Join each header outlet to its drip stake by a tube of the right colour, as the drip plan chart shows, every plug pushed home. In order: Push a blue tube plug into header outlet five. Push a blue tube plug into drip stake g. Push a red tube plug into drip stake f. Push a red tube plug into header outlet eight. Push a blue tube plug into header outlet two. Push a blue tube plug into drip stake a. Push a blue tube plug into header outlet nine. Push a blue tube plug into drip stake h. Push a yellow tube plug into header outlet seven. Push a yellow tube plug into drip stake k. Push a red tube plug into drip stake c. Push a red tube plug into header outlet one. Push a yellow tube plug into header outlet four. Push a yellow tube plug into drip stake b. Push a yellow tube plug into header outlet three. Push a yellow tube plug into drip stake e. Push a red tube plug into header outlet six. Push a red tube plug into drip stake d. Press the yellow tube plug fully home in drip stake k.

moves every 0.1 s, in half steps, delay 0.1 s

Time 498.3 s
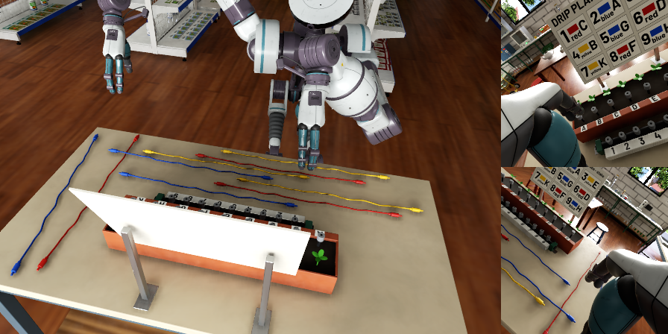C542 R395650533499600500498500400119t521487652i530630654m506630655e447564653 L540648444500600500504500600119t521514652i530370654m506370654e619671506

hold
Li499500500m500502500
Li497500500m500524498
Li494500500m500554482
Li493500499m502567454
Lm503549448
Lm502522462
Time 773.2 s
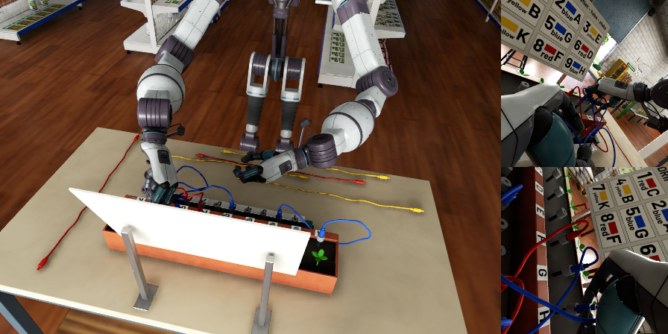C542 R439683417460586469557496418001t521540632i528565635m509556579e435643566 L497674452414532540542500591012t524464634i526419635m509446593e622656546

R497502500
R497498500
hold
hold
hold
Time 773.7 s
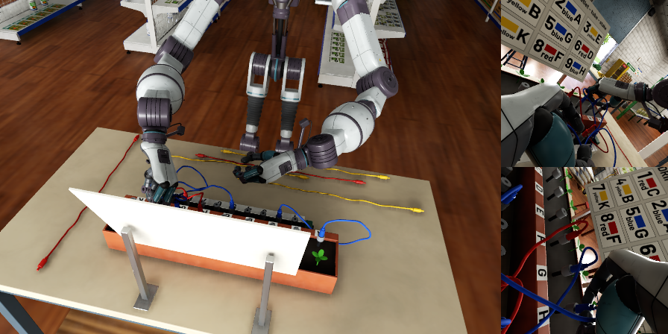C542 R439682417460586469557496418001t522539633i528565635m509556580e434643566 L497673452414532539542500591012t524464634i526419635m509446593e622656546

R499500499
Rm500500499
Rt503514494i502489493m500499501 L500502503497502497500
Rt503507497i501500497m500501504 L502498504494502494500e508488494
Rt502500500i499511500m500499508 L504492507487506490500e517480491
Rt501498500i496513500m500500508 L507488510480508486500
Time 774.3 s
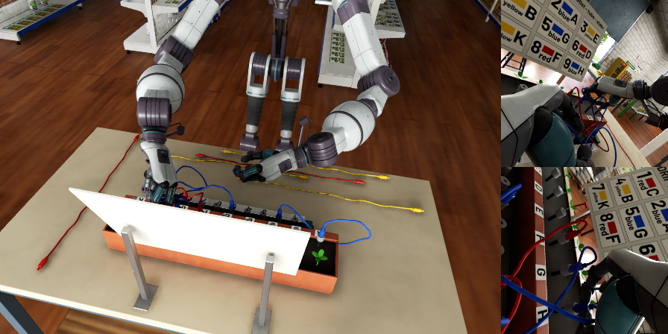C542 R438682417460586469556496417002t523539633i531567635m509556582e434643566 L497673452415536539543502590012t524464634i526419635m509446593e623654545

R503500500i497513501m500500509 L509490514476510482500
R506496503t500498500i497506500m500500510 L509484514471512481500
R509488505i498501500m500499510 L509482517471514481500
R510478510m500499507 L509484517471514481500
R514462514i500499500m500499500 L508482518471514481500
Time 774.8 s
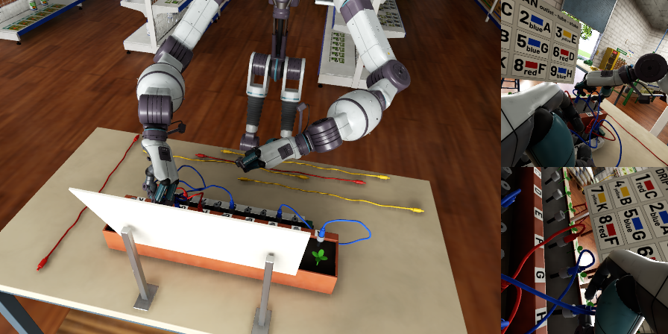C542 R439680418460586469556496418010t524537633i526580635m509555596e434643566 L499670456427558536553516583012t524464634i526419635m509446593e629648543

R519446518 L509484520473512479500
R519444532500504497500m500500496 L508484518473512479500
R518448550501508496500 L509484517471514481500e522462488
R515464575504512493500t500501499m500500498 L509482520471514481500e521464490
R511480593505516489500 L509482520471512481500
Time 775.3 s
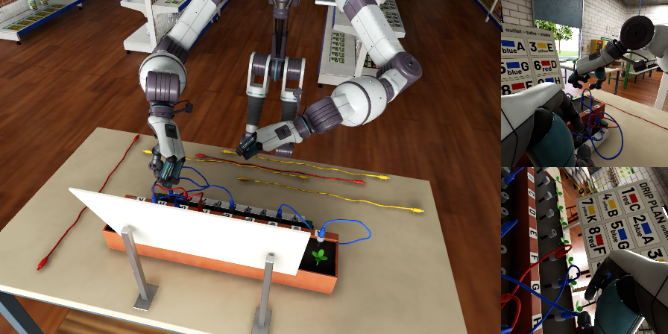C542 R444666427461587470553495415010t524537634i526579635m509555594e429645570 L502666460443578525566526570012t524464634i526419635m509446593e635639540

R504496603504518487500 L506486520473512479500
R503502605504520487500 L506484520473514479500
R491504599505522486500 L508484518471514481500
R475508595507524484500 L509484520471512481500
R457514592507524484500 L508486521473512479500
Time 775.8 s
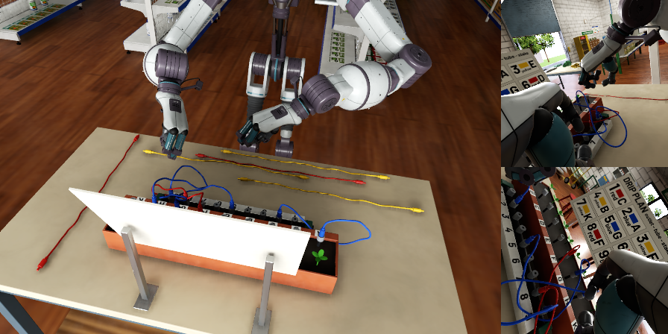C542 R444665454467592479536491407009t524537633i526579635m509554593e420656588 L505662465461592507578530554012t524464634i526419635m509446593e640632539

R443518586507526484500 L506484520473512479500
R433520582507528484500 L506486520473514479500
R430520582507528481500 L508488521471514481500
R431520584507528481500 L509486520471512481500e513474495
R431522584505528483500 L509488520473512479500
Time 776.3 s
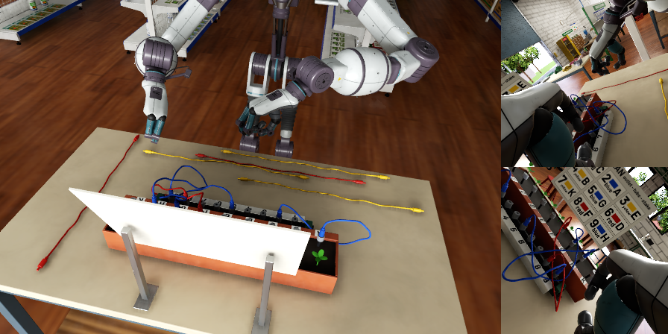C542 R429669478478597489512491401009t524537633i526579635m509554593e411664607 L508659469477596485589527537012t524464634i526419635m509446593e644626538

R433528582507526484500 L508486521473512479500
R434536578507524484500 L506490522473512479500
R435548574505524486500 L508488521471512481500
R441558571505524486500e498522578 L509490520471514481500
R445564566504522487500 L509490520473514479500
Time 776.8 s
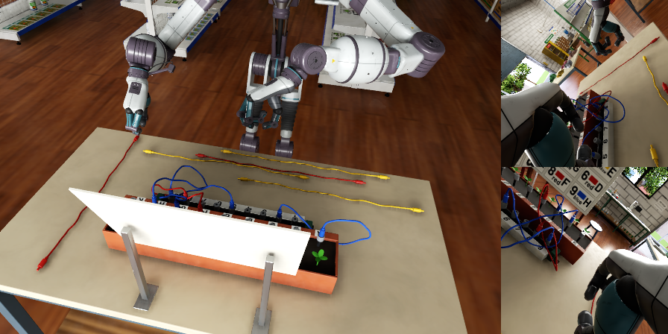C542 R412679499491600497488495401009t524537633i526579635m509554593e405668629 L511655474492592461596517521012t524464634i526419635m509446593e647621537

R449568562504520487500 L509488520473512479500
R457572551504516490500 L509490520471512481500
R470576535503512494500 L508492518474510481500
R485566519 L506494514480508486500
R494550506 L504496510487506490500
